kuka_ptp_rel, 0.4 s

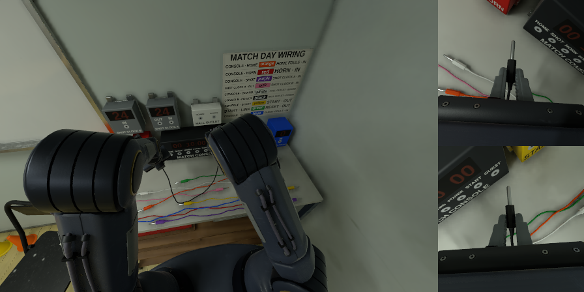R joints -52 51 -48 98 -1 29 49, 551 -112 133, 39 -17 -90, -49 -87 -4, 13. L joints -56 41 -60 110 18 23 22, 517 179 161, 43 9 -90, 47 -87 14, 13. Torso joints 572. Base. Camera 52 -13 726, 68 -11 -72, -16 -99 0

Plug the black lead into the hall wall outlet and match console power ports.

R: PTP_REL {A1 4.97, A2 -8.27, A3 6.28, A4 -2.71, A5 -3.34, A6 2.41, A7 -13.54}
R: GRIP(0.4)
L: PTP_REL {A1 -1.01, A2 0.00, A3 11.03, A4 -3.23, A5 -0.54, A6 0.39, A7 -4.72}
L: GRIP(0.0)
